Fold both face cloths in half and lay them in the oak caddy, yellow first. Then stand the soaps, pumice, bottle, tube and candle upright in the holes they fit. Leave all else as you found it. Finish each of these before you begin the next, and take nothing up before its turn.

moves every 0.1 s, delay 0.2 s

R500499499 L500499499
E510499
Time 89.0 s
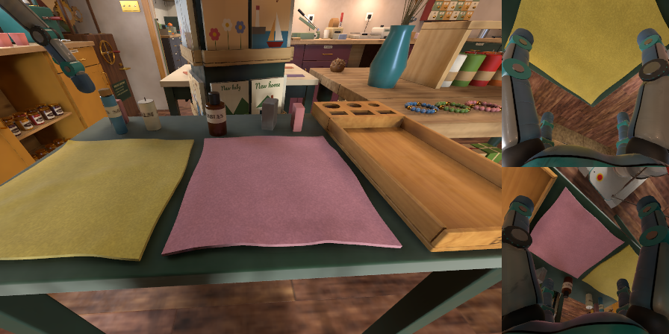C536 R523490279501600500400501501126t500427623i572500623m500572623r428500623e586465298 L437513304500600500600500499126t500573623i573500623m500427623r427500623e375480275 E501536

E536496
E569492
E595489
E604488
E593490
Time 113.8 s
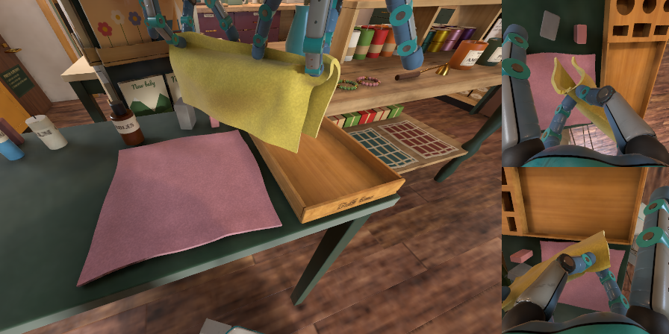C543 R521516310517596524458529414001t500507619i583500619m500521620r425500622e583465285 L478517340517596523542472586002t500494619i577500621m500478620r421500621e400480307 E513543

R530508496507514493500e511485497 L546509515508514493500
R528506497506513493500e508486497 L546506515507514492500
R526505497506513492500e504487498 L545504514506513492500
R525503498506514492500e498484499 L545502514507513492500t500481483
R523504498505513492500e497483499 L543503513506513491500
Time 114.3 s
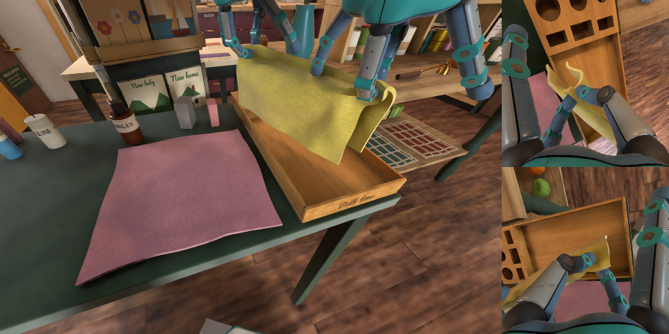C543 R538521308535589529443545431001t500507619i583500619m500521620r425500622e590460283 L504521349535589529558455568002t500494619i577500621m500478620r421500621e416485311 E513543

R522503500505513491500e493484500 L542502513506513491500
R522502500504513491500e493486500 L541501512505513490500
R520503500503513492500e493493501 L540503511504512491500
R515507499503512493500e489499503 L535507509504511492500m500530481
R503515497501508496500e487502504 L518514504502508496500
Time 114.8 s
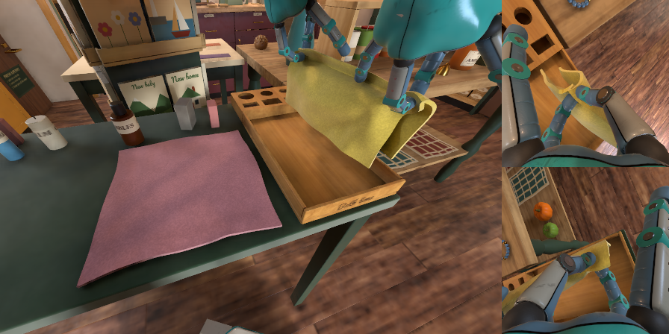C543 R551523309555579526436560452000t500507619i583500619m500521620r425500622e588452282 L528524356555579526564440548001t500493619i577500621m500479620r421500621e433488312 E513543

R491522495499504501500e486510505 L498522499500505501500
R483522493499502504500 L485522495499502504500
R480519492499501505500 L481518494499500504500
R478517491498500505500 L478517493499500505500
R477516491498500505500 L476516492499500505500
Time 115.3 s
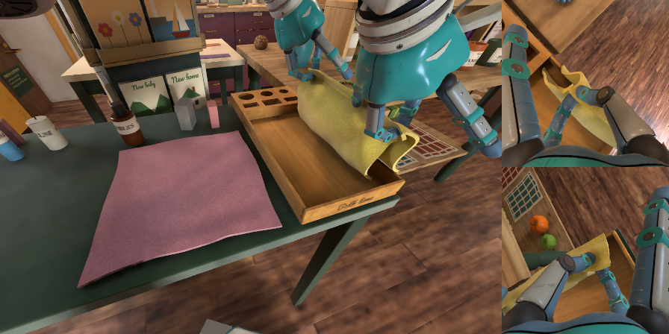C543 R549533307559578521432562460000t500507619i583500619m500521620r425500622e581455284 L532534357558579520568439540001t500493619i577500621m500479620r421500621e439493310 E513543

R477515491498500505500 L476516492498500505500
R477515491498500506500 L476515492498500506500
R477515491498500506500 L476515492498500506500
R477515491499500505500 L477515493498500505500
R480513492499500505500t500519483 L480513494499500504500
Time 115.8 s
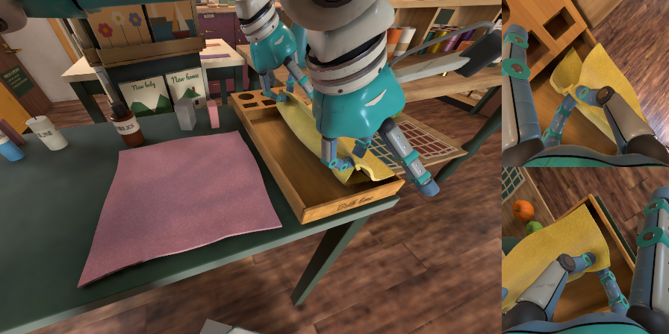C543 R537543302551584517427553458000t500507619i583500619m500521620r425500622e575464286 L519543352551584518574447542001t500493618i577500621m500479620r421500621e430497309 E513543

R484511494499500504500 L484510494499500504500
R491505496 L490505497
hold
hold
R500499499
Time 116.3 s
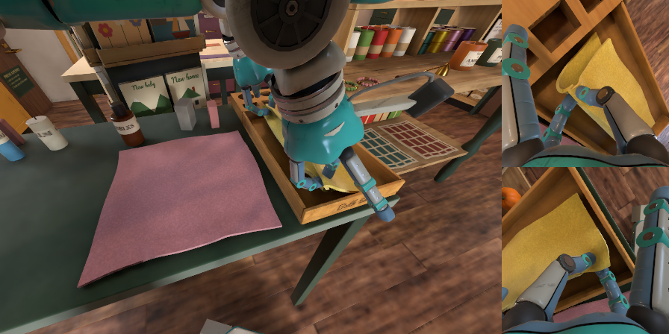C543 R529549299546587516423548457000t500507619i583500619m500521620r425500622e569470286 L511550350545588516577453543001t500493618i577500621m500479620r421500621e423499308 E513543

Ri502500498m500470481 Lt500482484
Rt500509491i504500497m500476487r495500497 Lt500492492i504500497m500524487r496500497
Rt500488501i506500496m500489497r487500493 Lt500512501i513500492m500511497r488500492
Rt500476504i511500492m500500502r484500491 Lt500527504i514500491m500501502r487500492
Rt500473504m500503503r486500491 Lt500526504i513500491m500498503r488500491
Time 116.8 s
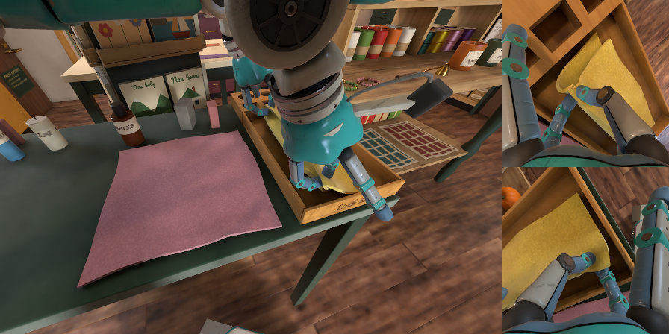C543 R529549299546587516423548457001t500506619i583500619m500520621r423500621e569470286 L511549350545588516577453543002t500494619i579500620m500479621r420500620e423498308 E513543

Rt500477502i506500495r491500493 Lt500521503i509500493m500494504r492500493
Rt500491501i503500497r494500495 L500499498t500508501m500497502
Rt500499500i503500497m500501500 Lt500501500m500499500
R500497499i505500495r497500497 L500497499r499500499
R498488499 L498488499
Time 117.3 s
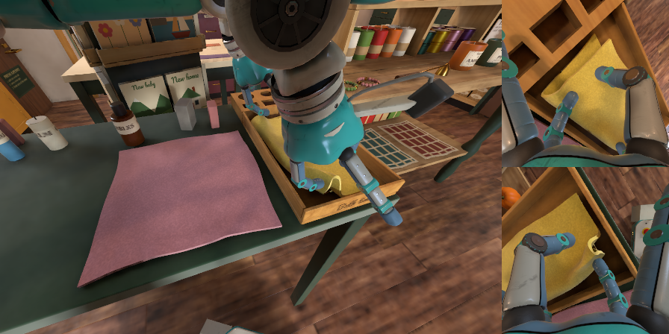C543 R529549299546588516423548457032t500476623i590500613m500522623r406500610e569470286 L511549350545588516577453543032t500524623i595500609m500479624r405500609e423498308 E513543

R496479498500499501500r499500499 L495478497500499500500r500500501
R495473497499496502500r498500498 L488473494500496502500
R496473496499492503500 L482474492499492503500r499500500
R497481497499488505500 L476481490498489505500
R497491498497485506500 L473490488497486506500
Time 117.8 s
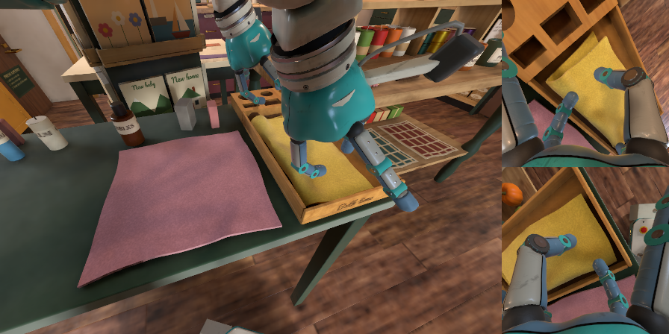C543 R527540299543589517424546453030t500478623i592500612m500522623r406500610e571465286 L507541348543589518576454547030t500522623i596500609m500479623r404500609e420495309 E513543

R498496500497484506500 L472497486497484506500
R498498500497484506500 L471500486496484506500
R498500501496484505500e513497498 L471500485496484506500
R497500502496484505500 L472500484496483506500
R496500503496483505500 L472500482495483505500
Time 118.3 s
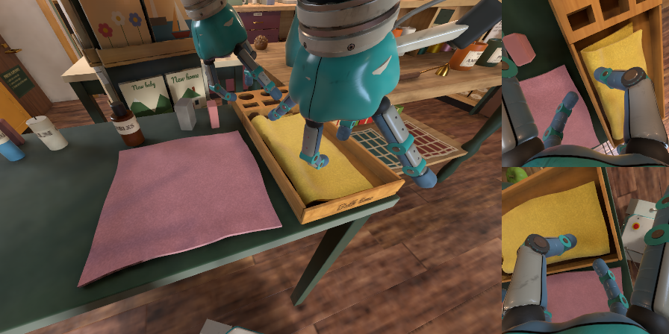C543 R525537299528594522437535431030t500478623i592500612m500522623r406500610e578461285 L492538342528593522564465569030t500522623i596500609m500479623r404500609e410491308 E513543

R496500503495483505500 L473500482495483504500
R495499505495483504500 L473500481495483504500
R493500506496483504500 L474500480495483504500
R492500507496483504500 L474500479495483504500
R491500507495483503500 L475500478495483503500
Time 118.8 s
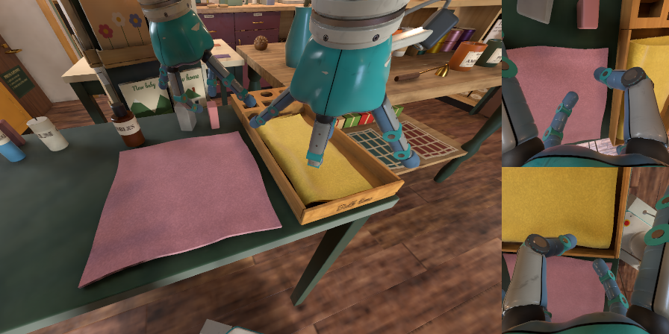C543 R523538301513597519460523411030t500478623i592500612m500522623r406500610e584462284 L477539332513597520540476588030t500522623i596500609m500479623r404500609e401491304 E513543

R489500508495483502500 L476501478495483502500
R488500508496482502500 L476501477495483502500
R487500509496482502500 L477500476495482502500
R485500509495482501500 L478500476495482502500
R483501509496482501500 L478501476495482501500
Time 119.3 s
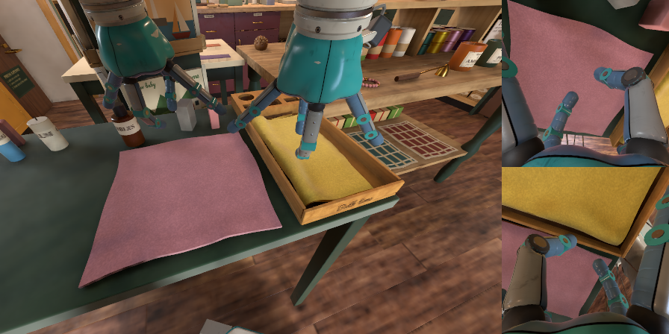C543 R517539305503599513490513401030t500478623i592500612m500522623r406500610e584464284 L464540319503599514510486599030t500522623i596500609m500479623r404500609e392492300 E513543

R481501509497482501500 L479502475496482500500
R480501509497481500500 L482503474496482500500
R480503509496481500500 L483503475496482500500
R479507509496482500500 L483507477496482500500
R479511508497484500500 L486512479496484499500
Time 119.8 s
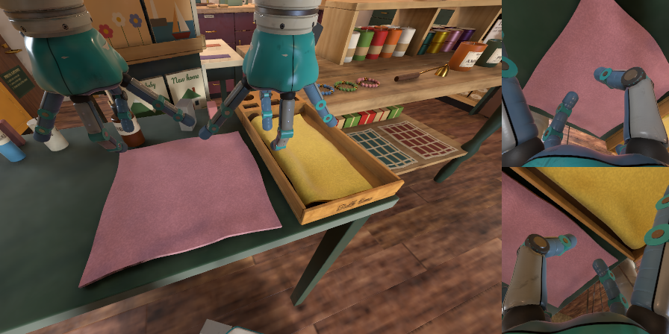C543 R507541310499600505525505403030t500478623i592500612m500522623r406500610e575467286 L453541306499600506476494597030t500522623i596500609m500479623r404500609e383493293 E513543

R484515505499488500500 L490516485497489499500
R491516503500493500500 L495517491499493500500
R497510501 L498510495
R499503500
R499499499500500500500
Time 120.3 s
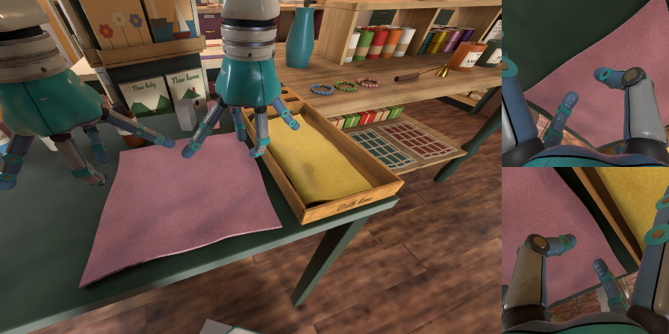C543 R499548314499600500546500411030t500478623i592500612m500522623r406500610e564474286 L447549297499600501455499589030t500522623i596500609m500479623r404500609e377496285 E513543

hold
R500500500t500496500m500505500 L500500500t500504500m500495500
R500506501500500499500t500488500m500512500 L500506501t500512500m500487500
R500512503 L499512502499499499500
R499517504 L499516503
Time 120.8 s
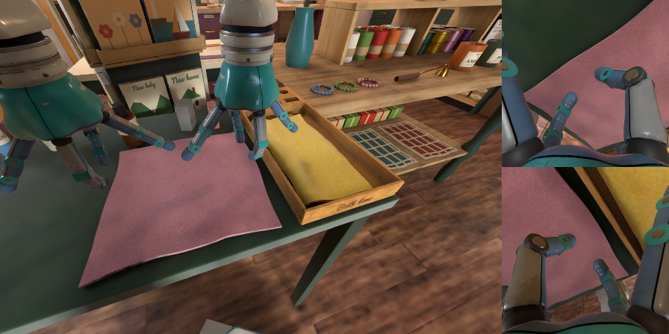C543 R498549314499600500546500411034t500476623i592500612m500524623r406500610e563475285 L447549297499600501455499589034t500524623i596500609m500476623r404500609e377497285 E513543

R499520504m500504500 L499518503
R499518502501499500500 L500517502
R499514500 L499513500
R500508500 L500507499
R500504500 L500503499
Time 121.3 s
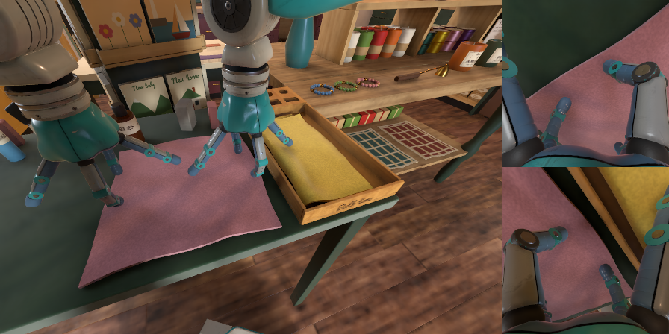C543 R498559315500600500547500412054t500466623i592500612m500534623r406500610e559481284 L447559299500600500454500589055t500534623i596500609m500466623r404500609e377501282 E513543

R500503499i503500498 L500502500
Ri503500497 L500502500
Ri505500495
hold
hold
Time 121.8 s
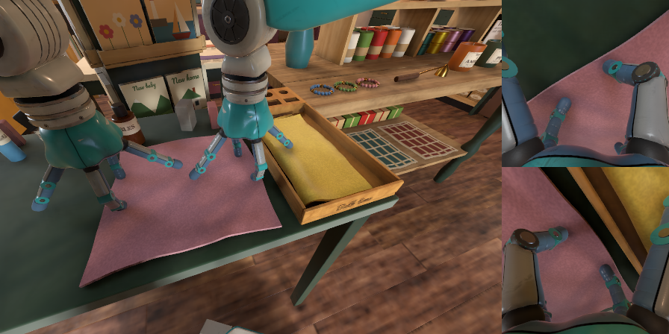C543 R498561316500600500547500412054t500466623i595500610m500534623r406500610e559483284 L447561299500600500454500589055t500534623i596500609m500466623r404500609e377502282 E513543

Ri501500500m500500501 Lm500500501
Ri499500501 Lt500501501
R500501500t500504500i498500502m500496501r498500498 Lt500496500m500504500
Lm500505500
Rt500505500 Lt500495500
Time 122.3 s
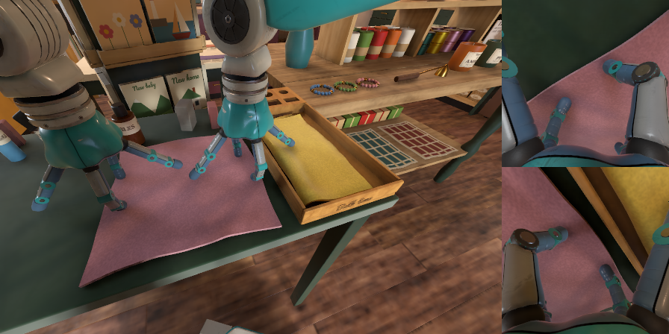C543 R498561316500600500547500412054t500466623i597500608m500534623r405500610e559483284 L447561299500600500454500589055t500534623i596500609m500466623r404500609e377502282 E513543

Rt500505500m500495500 Lt500495500
Rt500505500m500494500 Lt500495500m500505500
R500501500t500505500m500499500 Lt500494500m500501500
Rt500505500 Lt500494500
Rt500505500 Lt500494500
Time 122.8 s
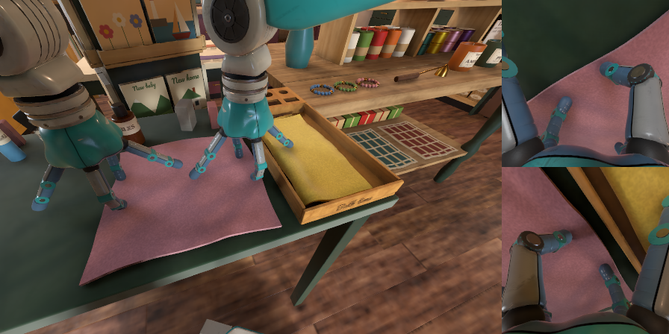C543 R498560316500600500547500412048t500472623i595500610m500533623r406500610e559483284 L447561299500600500454500589049t500530624i596500609m500467623r404500609e377502282 E513543

Rt500506500 Lt500493499m500501500
Rt500506500m500499500 Lt500493497m500510498
R501501499t500506500 Lt500483492i497500503m500526491r502500502
Rt500507499 Lt500476486i495500504m500538480r504500504
Rt500507499 Lt500477486i495500504m500534479r507500505
Rt500507499 Lt500485492i495500504m500521488r506500505
